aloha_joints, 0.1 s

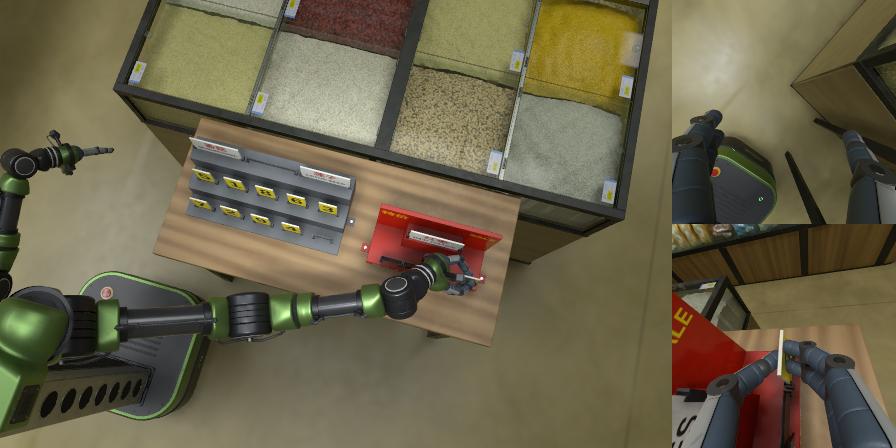R joints 68 57 46 43 -50 76, 444 -1011 897, 17 -76 -63, -98 -13 -12, 0, tips 0 -9 145, 12 6 146, -12 7 146. L joints -1 -4 113 33 -68 123, 530 159 661, 28 -1 -96, 59 -78 18, 126, tips 0 75 145, 12 -74 147, -12 -74 147. Torso joints 423. Base. Camera 191 -761 2210, 22 8 -97, 27 -96 -1
[-0.010, -0.076, 1.977, 0.573, -1.194, 2.152, 1.00, 0.000, 0.075, 0.145, 0.012, -0.074, 0.147, -0.012, -0.074, 0.147, 1.187, 0.993, 0.801, 0.752, -0.874, 1.326, 0.00, 0.000, -0.009, 0.145, 0.012, 0.006, 0.146, -0.012, 0.007, 0.146, 0.423, 0.000, 0.000, 0.000]

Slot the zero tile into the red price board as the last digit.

[-0.010, -0.076, 1.976, 0.573, -1.194, 2.152, 1.00, 0.000, 0.075, 0.145, 0.012, -0.074, 0.147, -0.012, -0.074, 0.147, 1.188, 0.988, 0.789, 0.772, -0.864, 1.303, 0.00, 0.000, 0.015, 0.131, 0.012, -0.016, 0.133, -0.012, -0.015, 0.133, 0.423, 0.000, 0.000, 0.000]
